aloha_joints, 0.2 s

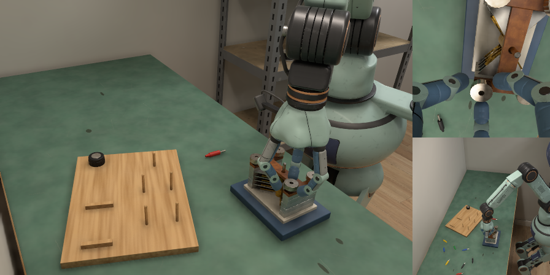R joints -22 19 104 -5 48 -122, 421 179 101, 0 0 -100, -84 55 1, 31, tips 0 -24 147, 20 11 147, -20 12 147. Torso joints 223. Base. Camera 890 457 497, -59 -62 -52, -74 67 3
[-0.391, 0.333, 1.821, -0.082, 0.831, -2.124, 0.22, 0.000, -0.024, 0.147, 0.020, 0.011, 0.147, -0.020, 0.012, 0.147, 0.223, 0.000, 0.000, 0.000]

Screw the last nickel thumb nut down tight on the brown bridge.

[-0.391, 0.332, 1.822, -0.081, 0.829, -2.629, 0.22, 0.000, -0.023, 0.146, 0.020, 0.011, 0.147, -0.020, 0.012, 0.147, 0.223, 0.000, 0.000, 0.000]
